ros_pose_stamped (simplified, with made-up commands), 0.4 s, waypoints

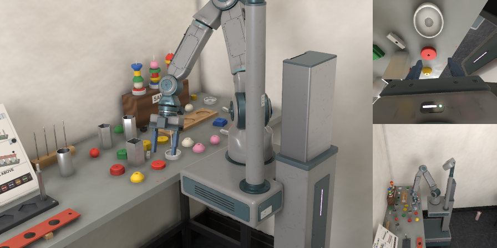R 320 150 60, -16 37 -91, -93 -36 2, 65. Base. Camera -842 1128 789, 67 -63 -39, -70 -71 -5
pose: {position: {x: 0.3199, y: 0.1497, z: 0.0603}, orientation: {x: -0.806, y: 0.555, z: 0.176, w: 0.110}}
gripper: {position: 0.0655}
base: {forward: 0.0000, left: 0.0000, turn_left: 0.000}

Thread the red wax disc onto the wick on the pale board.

pose: {position: {x: 0.3245, y: 0.1731, z: 0.0565}, orientation: {x: -0.791, y: 0.572, z: 0.179, w: 0.123}}
